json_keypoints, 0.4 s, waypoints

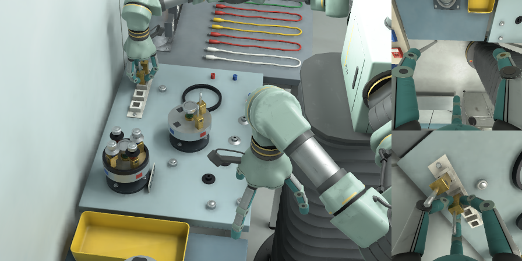R 643 -289 45, 0 0 -100, -43 90 0, 16, tips 0 -16 146, 13 8 147, -15 8 146. L 329 412 329, 0 0 -100, 45 -89 0, 142, tips 0 82 147, 71 -41 147, -71 -41 147. Base. Camera 429 1178 1266, 2 -71 -70, -100 -5 2
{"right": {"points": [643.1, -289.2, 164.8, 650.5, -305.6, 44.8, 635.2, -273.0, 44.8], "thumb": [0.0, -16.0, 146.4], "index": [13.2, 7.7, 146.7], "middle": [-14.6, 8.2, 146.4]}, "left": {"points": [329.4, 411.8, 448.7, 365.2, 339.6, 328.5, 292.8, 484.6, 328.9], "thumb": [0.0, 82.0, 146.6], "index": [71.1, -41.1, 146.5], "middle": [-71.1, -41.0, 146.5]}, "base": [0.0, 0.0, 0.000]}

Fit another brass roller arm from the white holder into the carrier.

{"right": {"points": [643.3, -288.2, 184.4, 647.4, -297.3, 64.4, 638.9, -279.2, 64.4], "thumb": [0.0, -7.9, 142.7], "index": [2.5, 1.7, 140.8], "middle": [-4.3, 2.6, 140.9]}, "left": {"points": [329.4, 411.9, 448.6, 365.2, 339.7, 328.4, 292.8, 484.8, 328.9]}}
